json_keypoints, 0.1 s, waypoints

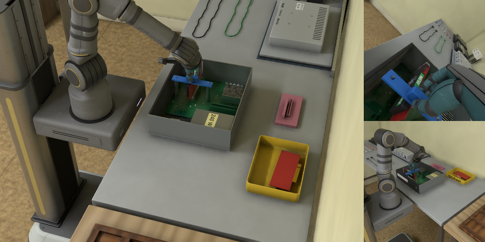R 354 156 100, -1 2 -100, 3 100 1, 10, tips 13 27 105, 18 49 105, 3 50 105. Base. Camera 747 -1154 1201, -23 69 -69, 95 30 -1
{"arm": {"points": [354.9, 154.4, 220.3, 353.3, 141.4, 100.1, 354.3, 171.0, 100.5], "thumb": [13.0, 27.5, 104.6], "index": [18.0, 49.0, 105.5], "middle": [3.1, 50.4, 104.9]}, "base": [0.0, 0.0, 0.000]}

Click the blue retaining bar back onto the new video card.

{"arm": {"points": [354.9, 154.1, 217.0, 353.4, 145.9, 96.9, 354.1, 165.9, 97.2], "thumb": [19.0, 64.4, 83.6], "index": [16.0, 24.0, 91.5], "middle": [4.1, 37.3, 97.9]}, "base": [0.3, -0.6, 0.000]}
